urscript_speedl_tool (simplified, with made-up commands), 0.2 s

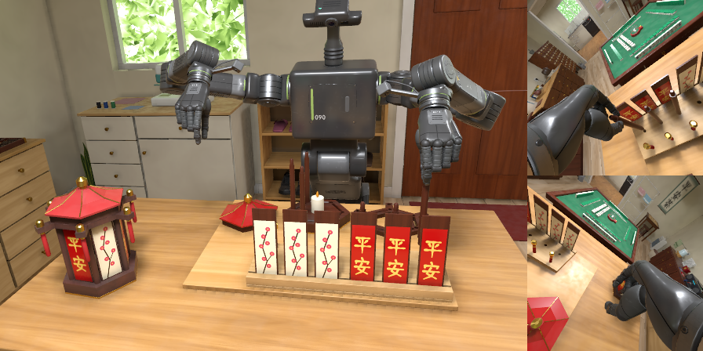R -178 300 1053, -2 100 -6, -20 -6 -98, 19, tips 15 23 124, 15 71 126, 7 43 74, -10 40 66, -22 39 60. L 314 339 800, -2 100 -7, 20 8 98, 2, tips 15 -34 124, 16 -57 125, 6 -44 71, -10 -40 62, -21 -40 55. Base. Camera 589, -2 37 93, 100 6 0

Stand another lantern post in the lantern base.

right: speedl(in_tool([0.000, 0.000, 0.000, 0.00, 0.00, 0.00]), a=5)
right: rq_move(206)
right: set_thumb([0.000, 0.000, 0.000])
right: set_index([0.000, 0.000, 0.000])
right: set_middle([0.000, 0.000, 0.000])
right: set_ring([0.000, 0.000, 0.000])
right: set_little([0.000, 0.000, 0.000])
left: speedl(in_tool([0.107, 0.145, -0.096, 0.00, 0.00, 0.00]), a=5)
left: rq_move(255)
left: set_thumb([0.000, 0.000, 0.000])
left: set_index([0.002, 0.007, -0.001])
left: set_middle([0.000, -0.001, -0.009])
left: set_ring([0.000, 0.000, -0.005])
left: set_little([-0.002, 0.002, -0.006])
set_base([0.000, 0.000, 0.00])
